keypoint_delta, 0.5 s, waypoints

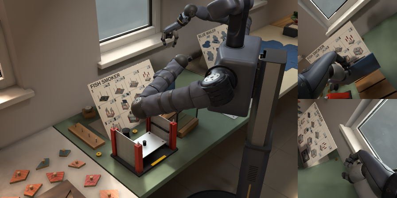R 110 730 1761, 0 100 0, -98 0 18, 22, tips 15 28 125, 24 65 125, 6 66 126, -10 40 66, -22 39 60. L 61 855 1490, -4 100 4, 75 6 -65, 0, tips 15 -40 124, 23 -53 125, 6 -54 125, -10 -40 58, -21 -40 53. Base. Camera 1062, -1 53 85, 100 1 0

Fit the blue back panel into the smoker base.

R500500499499499499499499500t500500500i500501500m500500500r500500500l500500499 L419431420498499512504497518t502486495i498508497m500505497r499498498l500499498 B500500500
